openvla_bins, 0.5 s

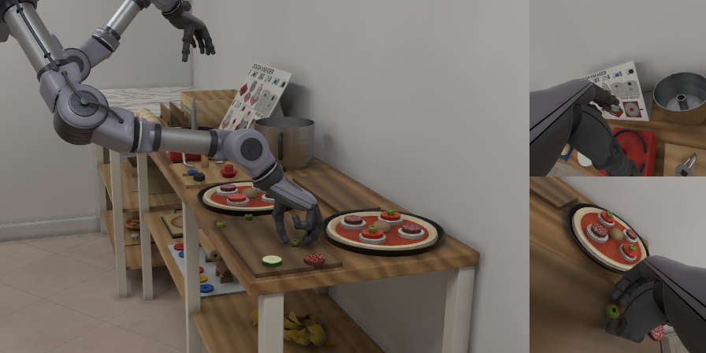R 65 125 1385, 0 96 26, 99 -3 14, 29, tips 15 25 124, 22 69 125, 5 69 125, -11 40 66, -27 37 60. L -197 -360 1976, 11 94 31, -55 32 -77, 96, tips 15 12 123, 26 -105 124, 5 -106 125, -16 -106 122, -40 -102 103. Base. Camera 512, 0 -97 -26

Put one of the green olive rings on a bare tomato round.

128 131 129 128 128 128 52 128 131 128 128 124 128 128 125 128 128 128 128 128 128 128 128 128 128 128 128 128 255 128 128 128 128 128 128 128 128 128 128 128 128 128 128 128 128 128 128
